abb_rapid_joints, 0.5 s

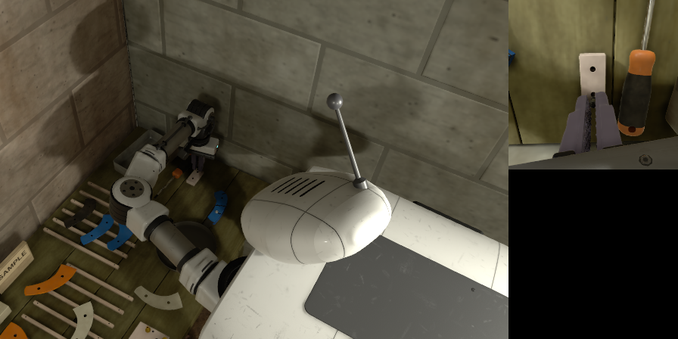R joints 6 96 97 82 -96 -84 -13, 643 -430 43, 2 1 -100, 97 25 2, 7. Torso joints 584. Base. Camera 83 434 1237, 26 -60 -76, -87 -49 9
MoveAbsJ [6.3,96.3,96.9,82.4,-96.3,-84.3,-12.8], vmax, fine, tool0;
g_MoveTo 7.4;
Set_torso [584.1];
Set_base [0.0,0.0,0.0];

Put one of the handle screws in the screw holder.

MoveAbsJ [6.4,95.2,97.4,82.4,-95.3,-83.6,-12.9], vmax, fine, tool0;
g_MoveTo 0.5;
Set_base [0.1,0.0,0.0];
